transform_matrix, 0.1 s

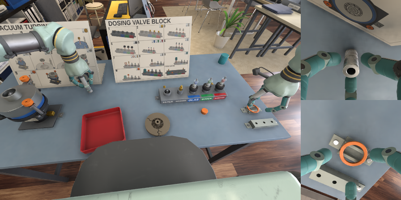R 365 -510 59, 0 0 -100, 1 -100 0, 60, tips 0 -38 146, 33 19 146, -33 19 146. L 566 265 46, 0 1 -100, 85 -53 -1, 33, tips 0 24 147, 21 -12 147, -21 -12 147. Base. Head -6 52. Camera 100 -9 488, 61 -6 -79, -10 -99 0
right matrix: 1.000 0.012 -0.003 0.365 0.012 -1.000 0.000 -0.510 -0.003 0.000 -1.000 0.059; gripper: 0.060; thumb: 0.000 -0.038 0.146; index: 0.033 0.019 0.146; middle: -0.033 0.019 0.146
left matrix: 0.534 0.846 -0.002 0.566 0.846 -0.534 0.008 0.265 0.006 -0.006 -1.000 0.046; gripper: 0.033; thumb: 0.000 0.024 0.147; index: 0.021 -0.012 0.147; middle: -0.021 -0.012 0.147
base: 0.000 0.000 0.000
head: -0.102 0.908

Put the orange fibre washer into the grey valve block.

right matrix: 1.000 0.003 -0.004 0.367 0.003 -1.000 0.001 -0.513 -0.003 -0.001 -1.000 0.035
left matrix: 0.534 0.846 -0.002 0.566 0.846 -0.534 0.007 0.265 0.005 -0.005 -1.000 0.046; index: 0.022 -0.012 0.147
head: -0.100 0.908
